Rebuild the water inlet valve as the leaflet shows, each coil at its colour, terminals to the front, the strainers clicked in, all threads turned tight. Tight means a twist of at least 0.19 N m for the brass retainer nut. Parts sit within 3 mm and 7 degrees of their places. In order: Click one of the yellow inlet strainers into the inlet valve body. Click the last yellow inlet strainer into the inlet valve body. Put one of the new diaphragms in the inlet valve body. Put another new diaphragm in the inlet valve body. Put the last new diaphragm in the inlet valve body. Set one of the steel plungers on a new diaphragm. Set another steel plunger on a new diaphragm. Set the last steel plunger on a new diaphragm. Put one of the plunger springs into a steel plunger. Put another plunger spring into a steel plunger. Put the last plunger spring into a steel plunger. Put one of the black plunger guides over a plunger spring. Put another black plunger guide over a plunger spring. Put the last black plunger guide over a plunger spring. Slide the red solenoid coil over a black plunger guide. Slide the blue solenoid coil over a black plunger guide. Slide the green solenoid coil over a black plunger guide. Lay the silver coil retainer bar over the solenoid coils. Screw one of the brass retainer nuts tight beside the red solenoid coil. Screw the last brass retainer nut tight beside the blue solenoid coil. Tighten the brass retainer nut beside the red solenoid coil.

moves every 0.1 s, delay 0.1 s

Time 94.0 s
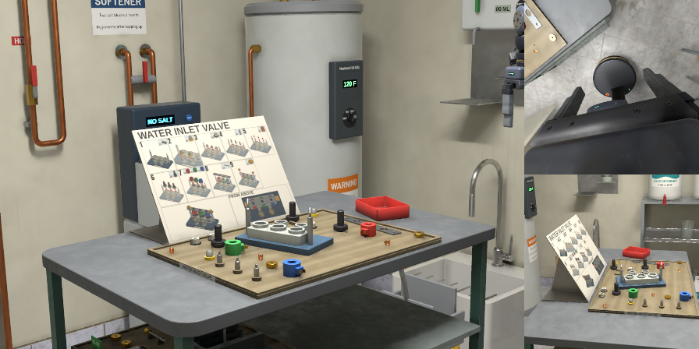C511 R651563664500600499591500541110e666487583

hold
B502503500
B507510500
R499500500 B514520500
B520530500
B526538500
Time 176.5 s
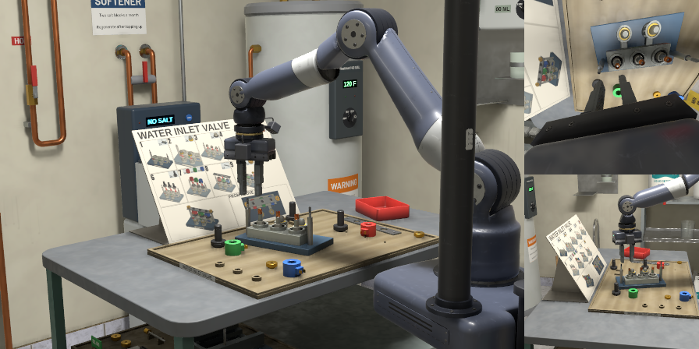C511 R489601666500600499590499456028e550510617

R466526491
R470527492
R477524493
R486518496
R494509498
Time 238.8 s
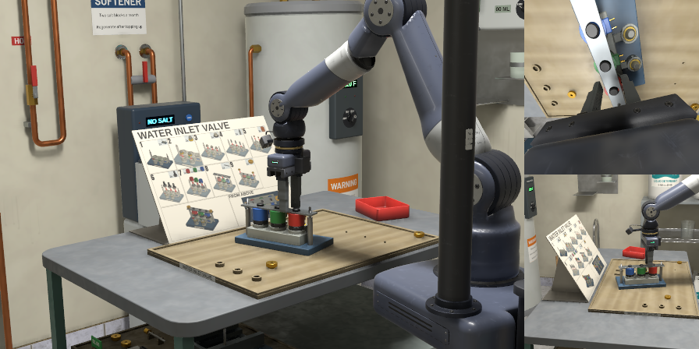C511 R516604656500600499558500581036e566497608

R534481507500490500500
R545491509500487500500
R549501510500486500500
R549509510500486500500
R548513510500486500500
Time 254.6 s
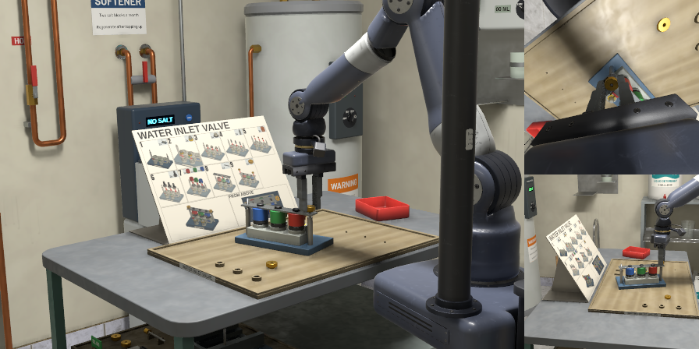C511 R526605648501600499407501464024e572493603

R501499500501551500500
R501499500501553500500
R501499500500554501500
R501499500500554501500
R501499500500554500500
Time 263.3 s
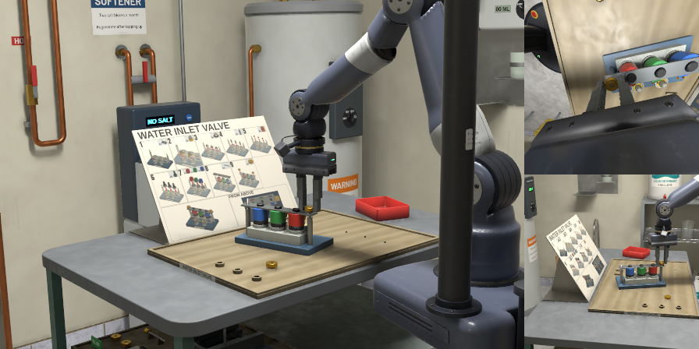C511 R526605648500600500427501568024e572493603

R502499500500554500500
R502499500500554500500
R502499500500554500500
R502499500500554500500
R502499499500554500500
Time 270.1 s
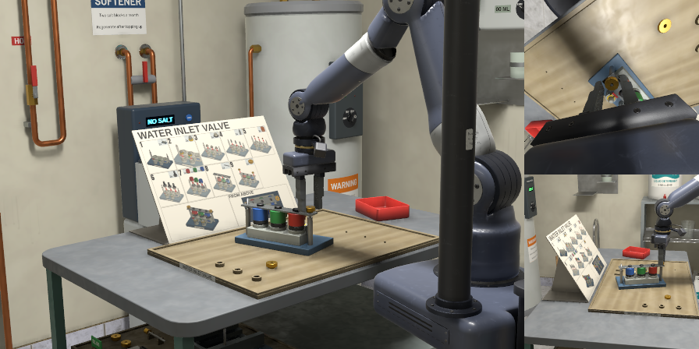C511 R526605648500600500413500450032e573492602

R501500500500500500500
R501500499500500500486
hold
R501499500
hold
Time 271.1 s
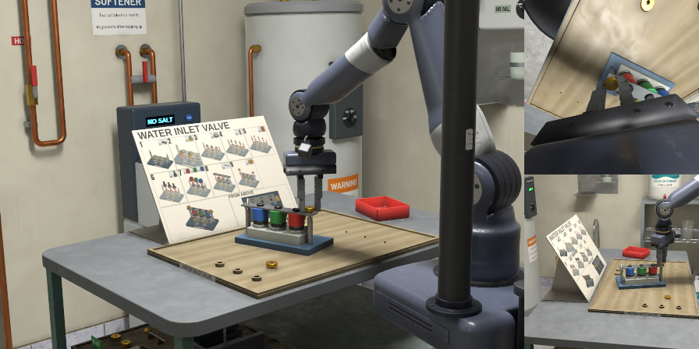C511 R526605648501600500400501509024e572493602

R501499500500554500500
R501499500500554500500
R501499500500553500500
R501499500500554501500
R501499500500554501500
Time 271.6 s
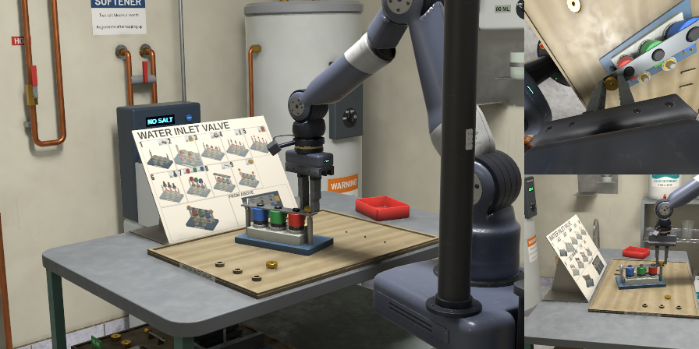C511 R526605648501600500456501590024e572493603

R501499500500555500500
R502499500500554500500
R502499500500554500500
R502499500500554500500
R501499499500553500500
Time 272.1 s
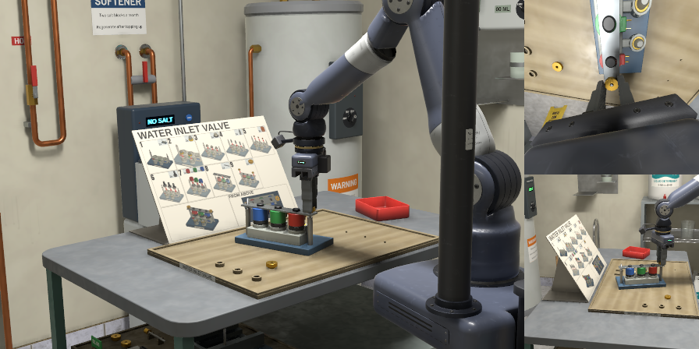C511 R526605648500600500554500584024e572493603

R501499499500554500500
R501499499500554500500
R501499499500554500500
R501499499500554500500
R501499499500554501500
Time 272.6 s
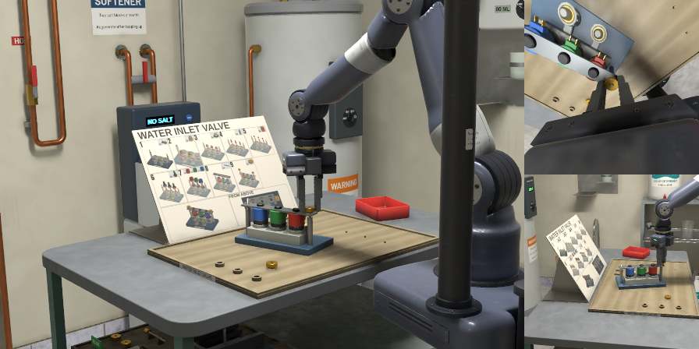C511 R526605648501600500600499497024e572493603

R501499499500554501500
R501499500500554500500
R501498500500554500500
R501498500500554500500
R501498500500554500500
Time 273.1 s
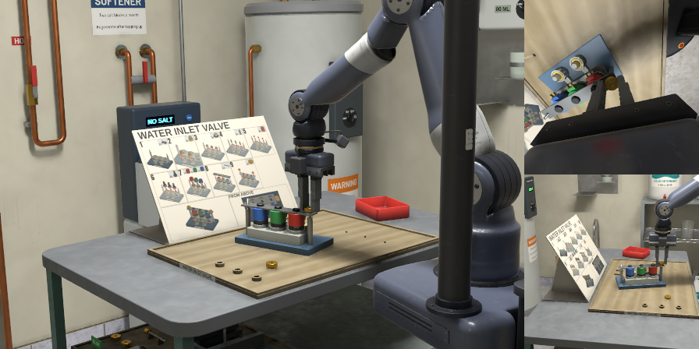C511 R526605648501600499549499413024e572493603

R501498500500554500500
R501498500500554500500
R501498500501554500500
R501498500501545500500
R501498500500524500500
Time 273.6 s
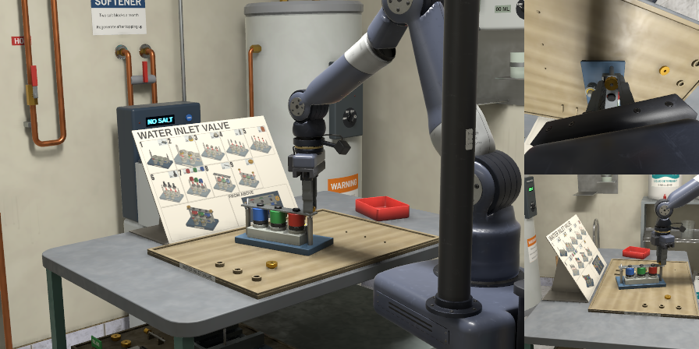C511 R526605648501600500455500411024e572493603

hold
hold
R501498500500500501513
hold
R501499499500500500500
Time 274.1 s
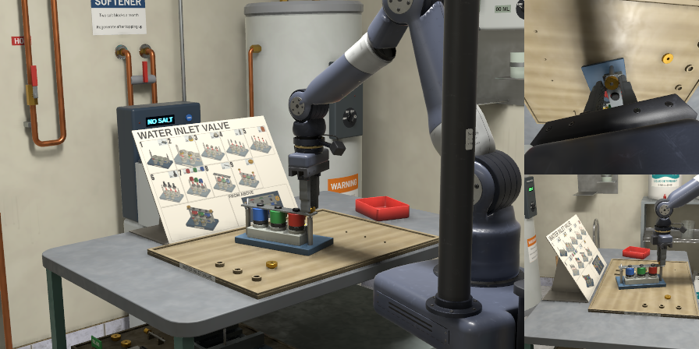C511 R526605648500600500449500414037e573493603

R501500499
hold
R500490497500498500500
R497478494500495500500
R492478488500490500500
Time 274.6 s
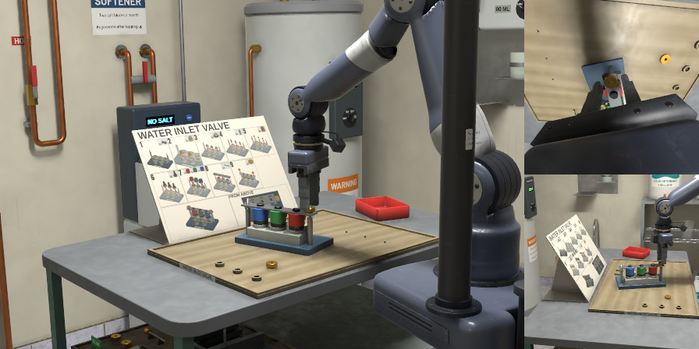C511 R525601647501600500452500412037e574491600

R487485482500486500500
R484496479500483500500
R483504478500482500500
R483514478500482500500
R484523478499482501500
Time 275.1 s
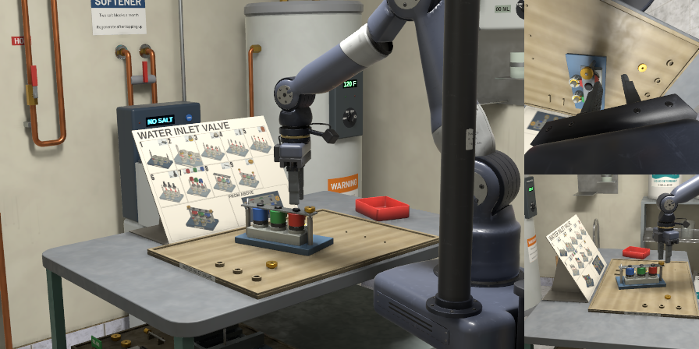C511 R516600636501600500482500402037e571491596

R484529478499482501500
R483530478500483500500
R483531478500483500500
R484533479500483501500
R488530483500486501500
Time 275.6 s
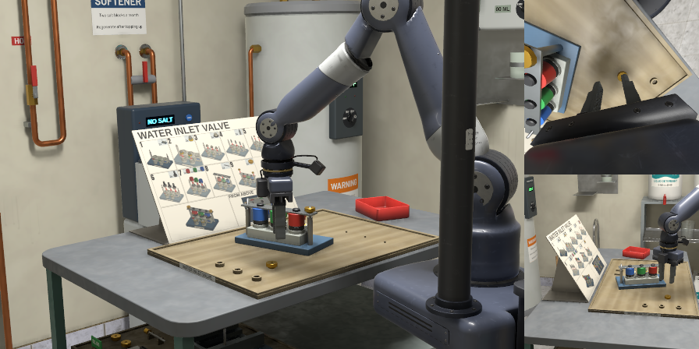C511 R506617624501600500515500401037e558497598

R492525488500490501500
R496514494500494501500
R499504498
hold
hold
hold
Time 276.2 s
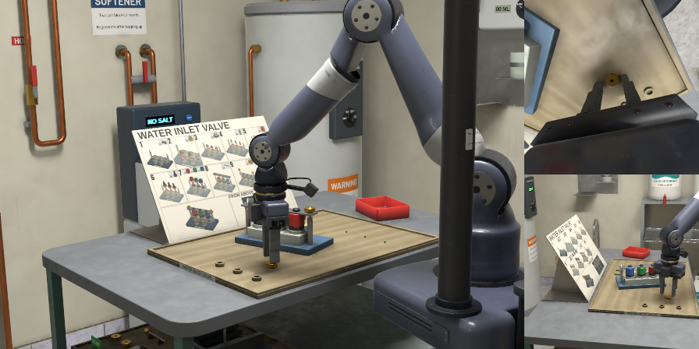C511 R504625621500600500525500403037e553500598

hold
R501500500
hold
R501500500
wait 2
R501505500
R501510499
R501507499
R501501500
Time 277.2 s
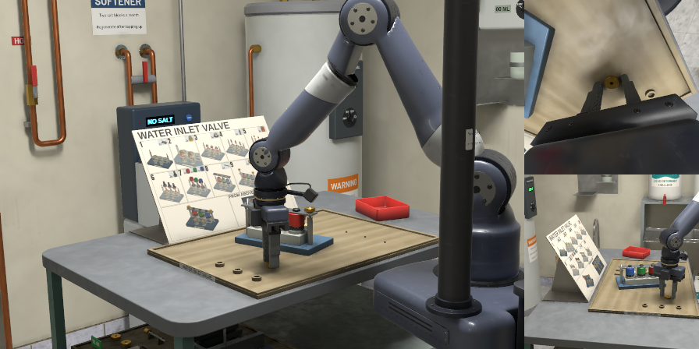C511 R504628620500600500525500403037e551502599

hold
hold
R501500500499500500481
hold
hold
hold
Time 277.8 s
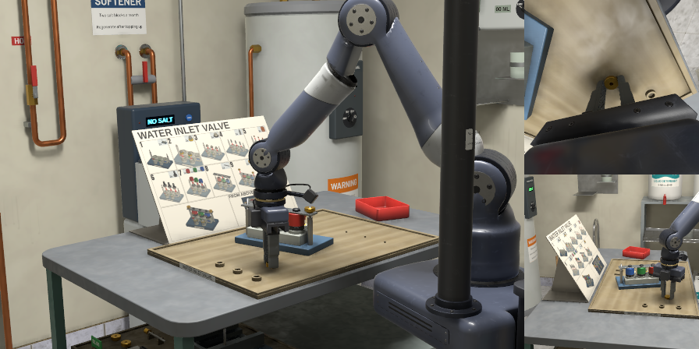C511 R504628621500600499525499403024e551502599

hold
R501499500500500500493
R501497501500499500500
R501489503500492500500
R500481506501484500500
R499480510501474500500
R498484512500466500500
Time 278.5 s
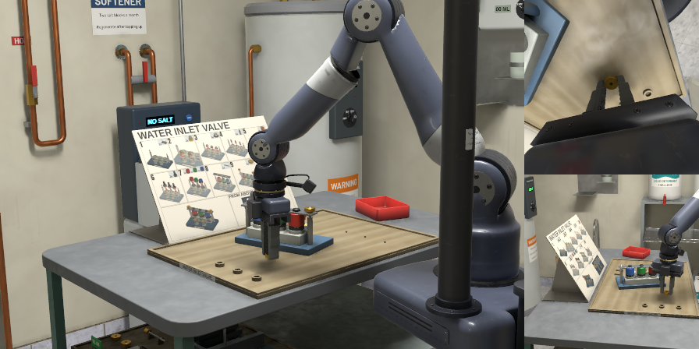C511 R503621623500600500548500412024e554500598

R497486514500462500500
R497487514500462500500
R497488514500462500500
R498490514500462500500
R498490514500461500500
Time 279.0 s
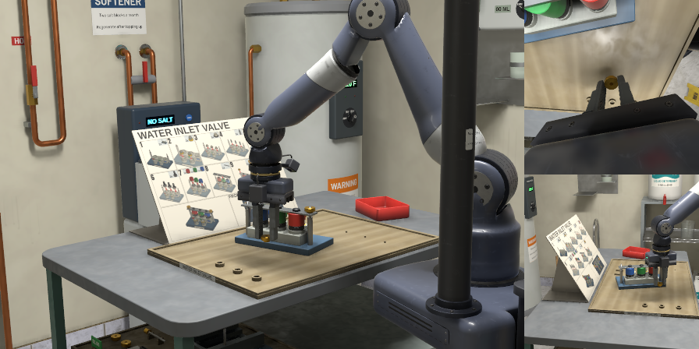C511 R501615631500600499594499467024e556499601

R498490514500461500500
R498490514500461500500
R498490514501461500500
R498490514501461500500
R498491514500462500500
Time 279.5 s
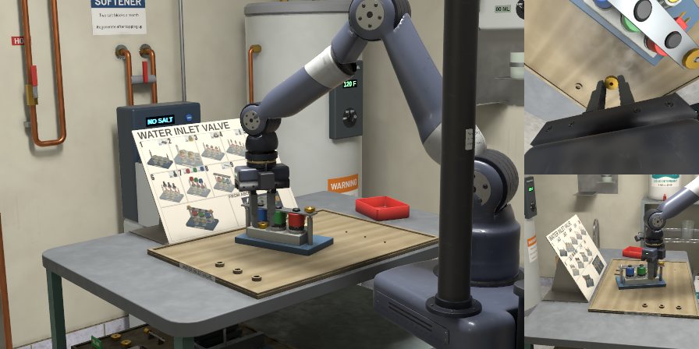C511 R499610639500600500592500539024e556500603

R497491514500462500500
R497491514500462500500
R498491514500461500500
R498492514500461500500
R498492514501461500500
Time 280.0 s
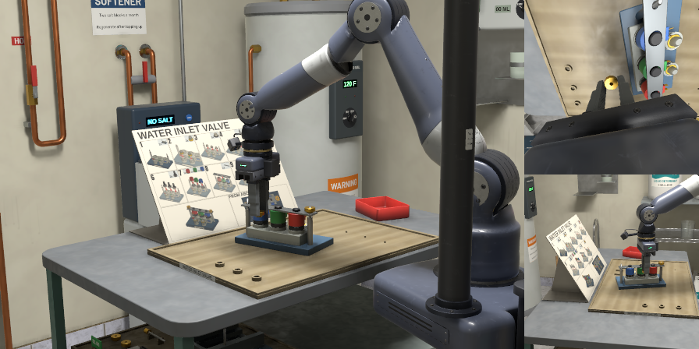C511 R497605647500600499542501591024e556501606

R498491514501461500500
R497491514500462500500
R498492513500462500500
R498493513500462500500
R498492514500461500500
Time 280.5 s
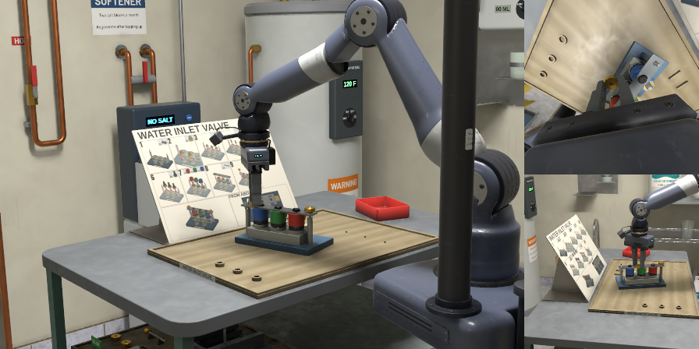C511 R495601654501600499470501595024e555503610

R498493514500461500500
R498494514501461500500
R497494513501462500500
R497494513500462500500
R498494514500461500500
